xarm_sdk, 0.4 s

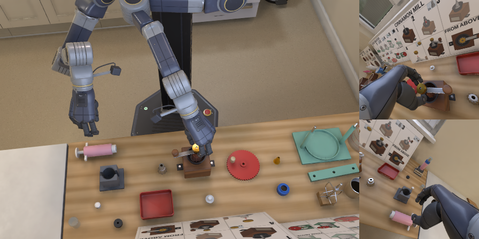R 478 -188 1001, 0 0 -100, 100 6 0, 32, tips 15 23 124, 23 70 125, 6 70 125, -10 40 66, -21 39 60. L 503 140 945, 0 0 -100, -72 -70 1, 32, tips 15 -23 124, 24 -70 125, 6 -70 125, -10 -41 62, -22 -39 57. Base. Camera 995 147 1929, -51 -6 -85, -9 100 -2
right.set_servo_cartesian([478.1, -187.7, 1000.8, 179.9, 0.1, 93.6])
right.set_gripper_position(283)
right.move_thumb(14.9, 23.2, 124.3)
right.move_index(23.4, 69.9, 125.0)
right.move_middle(6.4, 70.3, 125.3)
right.move_ring(-9.8, 40.5, 66.3)
right.move_little(-20.7, 39.0, 59.6)
left.set_servo_cartesian([502.6, 140.0, 945.1, 179.7, 0.1, -45.7])
left.set_gripper_position(282)
left.move_thumb(15.1, -23.2, 123.9)
left.move_index(23.7, -70.2, 125.1)
left.move_middle(6.5, -69.9, 124.9)
left.move_ring(-10.1, -41.5, 62.2)
left.move_little(-21.7, -39.4, 57.2)
base.move(0.0, 0.0, 0.0)

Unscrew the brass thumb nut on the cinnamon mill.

right.set_servo_cartesian([478.0, -187.6, 1000.7, 179.9, 0.2, 93.6])
right.set_gripper_position(286)
right.move_thumb(15.1, 22.9, 124.5)
right.move_index(23.4, 70.0, 124.9)
right.move_middle(6.4, 70.5, 125.4)
right.move_ring(-9.9, 40.6, 65.9)
right.move_little(-21.1, 38.9, 59.8)
left.set_servo_cartesian([502.0, 140.3, 944.7, 180.0, 0.1, -75.7])
left.move_thumb(15.0, -23.4, 123.9)
left.move_index(23.7, -70.4, 125.1)
left.move_middle(6.5, -69.6, 124.8)
left.move_ring(-10.1, -41.2, 65.5)
left.move_little(-21.6, -39.3, 58.6)
base.move(0.0, -0.1, 0.0)
